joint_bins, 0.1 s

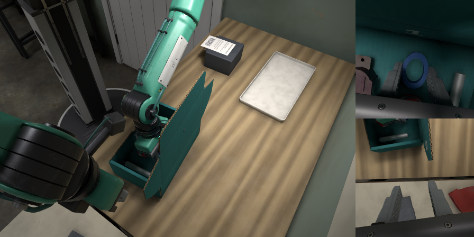R joints 91 36 -108 70 112 -70 -83, 704 -250 1036, -8 25 -97, 94 35 1, 41. L joints 65 0 -109 63 57 -63 99, 612 -59 797, 26 8 -96, 33 -94 1, 38. Torso joints 786. Base. Camera 923 -278 1502, -44 40 -81, 68 74 -1

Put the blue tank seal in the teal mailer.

128 128 128 128 128 128 128 95 128 128 128 128 128 128 128 163 128 128 128 128
